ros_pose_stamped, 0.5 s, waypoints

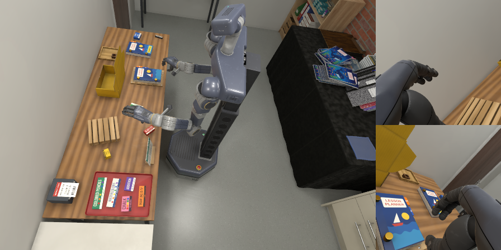R 375 -244 211, 38 -26 -89, 74 -49 46, 34, tips 15 23 124, 24 71 125, 6 72 125, -10 40 66, -22 39 59. L 439 299 329, 56 -14 -82, -79 20 -57, 96, tips 15 12 123, 21 -106 124, 4 -106 125, -13 -107 122, -28 -104 102. Base. Camera 182 912 1322, -4 -53 -85, -98 -16 14
right_pose: {position: {x: 0.3753, y: -0.2435, z: 0.2107}, orientation: {x: 0.857, y: 0.458, z: 0.109, w: 0.209}}
right_gripper: {position: 0.0339}
right_thumb: {thumb_x: 0.0153, thumb_y: 0.0225, thumb_z: 0.1240}
right_index: {index_x: 0.0238, index_y: 0.0712, index_z: 0.1251}
right_middle: {middle_x: 0.0062, middle_y: 0.0716, middle_z: 0.1251}
right_ring: {ring_x: -0.0100, ring_y: 0.0402, ring_z: 0.0663}
right_little: {little_x: -0.0218, little_y: 0.0389, little_z: 0.0591}
left_pose: {position: {x: 0.4394, y: 0.2986, z: 0.3292}, orientation: {x: -0.587, y: 0.752, z: -0.236, w: 0.185}}
left_gripper: {position: 0.0960}
left_thumb: {thumb_x: 0.0150, thumb_y: 0.0120, thumb_z: 0.1231}
left_index: {index_x: 0.0211, index_y: -0.1057, index_z: 0.1242}
left_middle: {middle_x: 0.0040, middle_y: -0.1062, middle_z: 0.1253}
left_ring: {ring_x: -0.0125, ring_y: -0.1069, ring_z: 0.1215}
left_little: {little_x: -0.0281, little_y: -0.1044, little_z: 0.1022}
base: {forward: 0.0000, left: 0.0000, turn_left: 0.000}

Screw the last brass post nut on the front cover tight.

right_pose: {position: {x: 0.3739, y: -0.2437, z: 0.2125}, orientation: {x: 0.851, y: 0.467, z: 0.110, w: 0.211}}
right_thumb: {thumb_x: 0.0158, thumb_y: 0.0233, thumb_z: 0.1242}
right_index: {index_x: 0.0239, index_y: 0.0708, index_z: 0.1250}
right_middle: {middle_x: 0.0058, middle_y: 0.0724, middle_z: 0.1251}
right_ring: {ring_x: -0.0100, ring_y: 0.0402, ring_z: 0.0658}
right_little: {little_x: -0.0214, little_y: 0.0390, little_z: 0.0589}
left_pose: {position: {x: 0.4394, y: 0.2987, z: 0.3292}, orientation: {x: -0.587, y: 0.752, z: -0.236, w: 0.186}}
base: {forward: 0.0000, left: 0.0001, turn_left: 0.000}
